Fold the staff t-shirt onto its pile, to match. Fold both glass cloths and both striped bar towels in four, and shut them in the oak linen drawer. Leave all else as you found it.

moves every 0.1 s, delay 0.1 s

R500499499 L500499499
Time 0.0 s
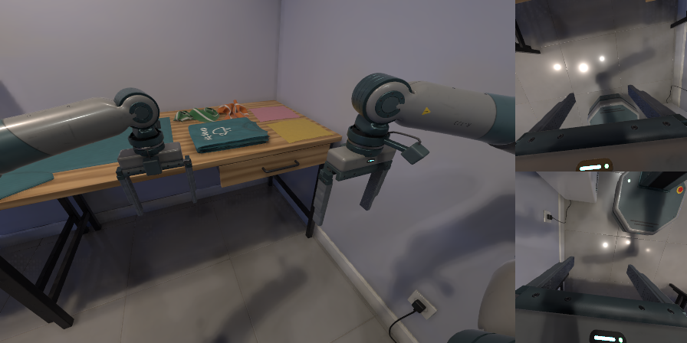C533 R551588338500600500406500466128e633536322 L439597355500600500594500534128e378540297 E479533

E510499
E535497
E569494
E600492
E617491
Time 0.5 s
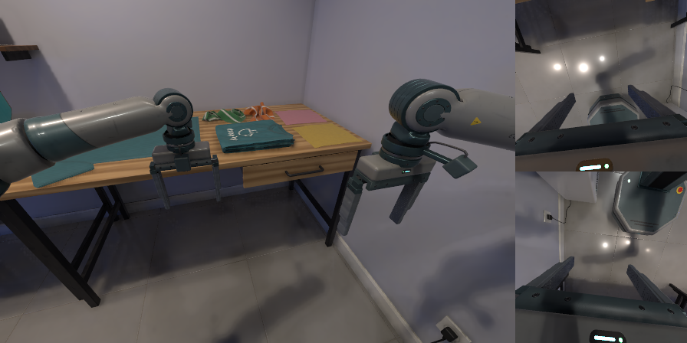C532 R575589323500600500401500489128e651537289 L470597366500600500599500512128e397540323 E493532

L499499499 E616491
E596492
E562495
hold
hold
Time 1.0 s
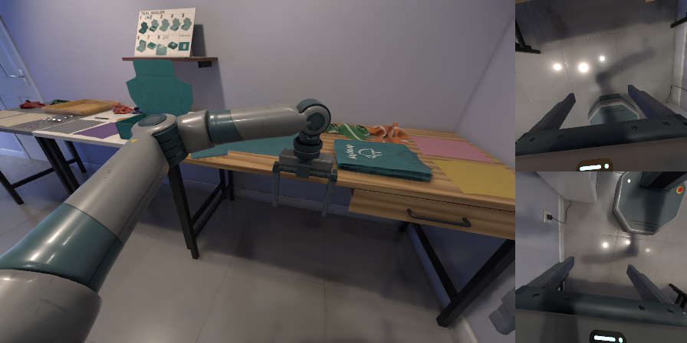C530 R609589278500600500406500534128e661538214 L534598364500600500594500466128e450541359 E519530

hold
hold
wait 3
R498497500 L499497499
R498493500e500494502 L499494499e501496500
R499488500e500489502 L499489499e501491500
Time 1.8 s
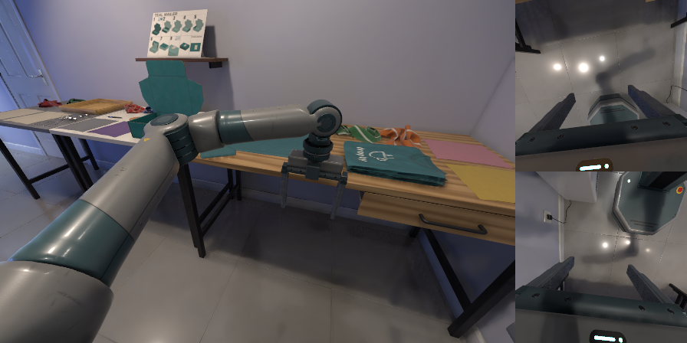C530 R609589277500600500407500536128e661537212 L536598363500600500594500465128e452541359 E520530

R499484499e500484501 L499484500e501485500
R499480499e500480501 L499480500e501481500
R499475499e500477502 L499475500e501478500
R499470499e500474502 L498470499e501474500
R499466499e500471502 L498467499e501471500
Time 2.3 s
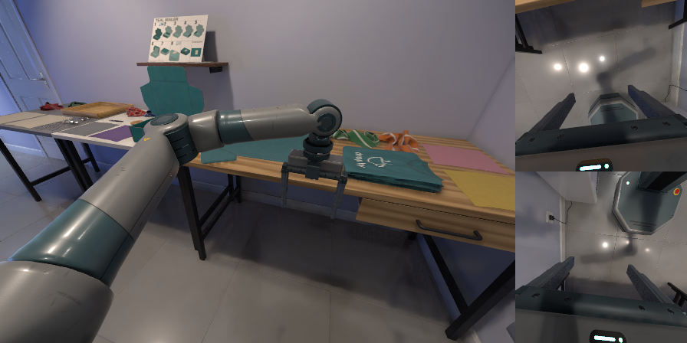C530 R609589277500600500407500536128e661537212 L536598363500600500594500465128e452541359 E520530

R498467499e500471502 L499467499e501471500
R498469500e500471502 L499469499e502472500
R498470500e500472502 L499470499e502473500
R499473500e500473502 L499473499e501475500
R499472499e500473502 L499472500e501474500
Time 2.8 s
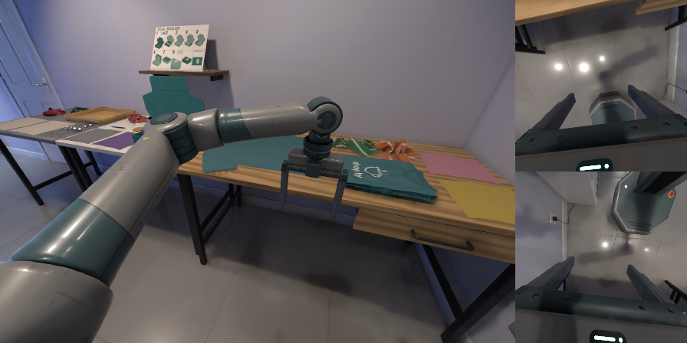C530 R609588277500600500407500536128e661537212 L536596363500600500594500465128e452540359 E520530

R499472499e500473501 L499472499e501474500
R499472499e500474501 L499473500e501474500
R499472499e500474502 L499473499e501475500
R499472500e500473502 L499472499e501475500
R498473500e500473502 L499473499e501475500
